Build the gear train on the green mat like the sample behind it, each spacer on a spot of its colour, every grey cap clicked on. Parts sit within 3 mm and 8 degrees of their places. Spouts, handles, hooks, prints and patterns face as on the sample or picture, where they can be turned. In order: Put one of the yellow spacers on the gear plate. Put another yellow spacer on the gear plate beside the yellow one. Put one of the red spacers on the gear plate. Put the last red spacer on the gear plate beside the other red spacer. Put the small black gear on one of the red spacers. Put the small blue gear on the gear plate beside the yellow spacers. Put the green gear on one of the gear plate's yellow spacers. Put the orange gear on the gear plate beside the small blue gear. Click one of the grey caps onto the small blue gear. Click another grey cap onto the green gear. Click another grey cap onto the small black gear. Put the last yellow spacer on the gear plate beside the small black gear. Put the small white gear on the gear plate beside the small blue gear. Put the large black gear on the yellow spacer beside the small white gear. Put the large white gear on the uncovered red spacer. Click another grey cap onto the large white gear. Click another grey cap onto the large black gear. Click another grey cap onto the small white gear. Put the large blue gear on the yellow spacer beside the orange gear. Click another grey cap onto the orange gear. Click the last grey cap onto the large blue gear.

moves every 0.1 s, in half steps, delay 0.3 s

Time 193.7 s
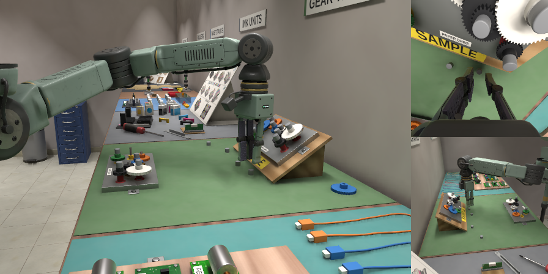C513 R528556447499600499553500415024e442504474

hold
R500518500
R500534500500500500495
R500536500
R500524500
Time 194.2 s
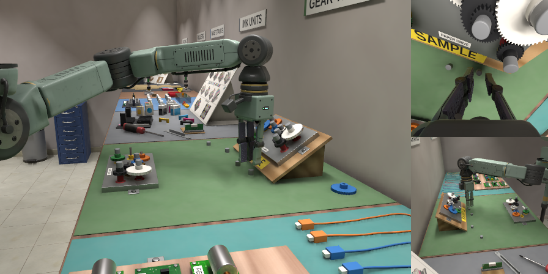C513 R528557447499600499553499415024e442505474

R498512499
R500504500
hold
R500500500501500498481
